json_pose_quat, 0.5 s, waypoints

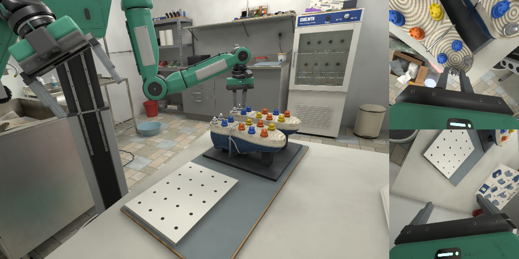R 517 12 365, 31 36 -88, 15 90 42, 110. L 245 600 171, 2 -2 -100, -48 -88 0, 28. Base. Camera 952 9 439, -82 42 -38, 48 88 -7
{"right": {"position": [0.517, 0.012, 0.365], "rotation": [0.138, 0.104, 0.964, 0.201], "gripper": 0.110}, "left": {"position": [0.245, 0.600, 0.171], "rotation": [0.004, 0.969, -0.247, 0.014], "gripper": 0.028}, "base": [0.000, 0.000, 0.000]}

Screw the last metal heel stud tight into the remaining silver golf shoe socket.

{"right": {"position": [0.517, 0.013, 0.365]}, "left": {"position": [0.245, 0.601, 0.171], "rotation": [0.005, 0.981, -0.196, 0.009]}, "base": [0.000, 0.000, 0.001]}
